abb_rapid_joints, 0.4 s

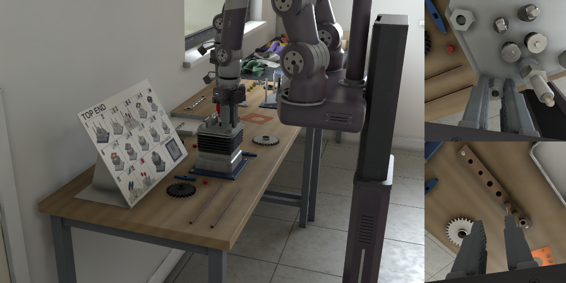R joints 1 21 22 106 1 31 118, 420 -195 220, 0 1 -100, 87 -50 0, 25. L joints -21 16 28 127 1 9 167, 299 98 173, -1 0 -100, -54 -84 0, 18. Torso joints 842. Base. Camera -159 1514 694, 32 -88 -36, -94 -34 0
T_ROB_R: MoveAbsJ [1.0,20.7,21.8,106.2,0.6,31.3,118.3], vmax, fine, tool0;
T_ROB_R: g_MoveTo 25.0;
T_ROB_L: MoveAbsJ [-20.6,16.2,27.5,127.4,0.9,9.2,167.1], vmax, fine, tool0;
T_ROB_L: g_MoveTo 18.1;
Set_torso [842.0];
Set_base [0.0,0.0,0.0];

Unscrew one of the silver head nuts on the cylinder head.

T_ROB_L: MoveAbsJ [-20.7,16.3,27.7,127.1,0.3,9.3,157.1], vmax, fine, tool0;
T_ROB_L: g_MoveTo 28.2;
Set_base [-0.1,0.0,0.0];
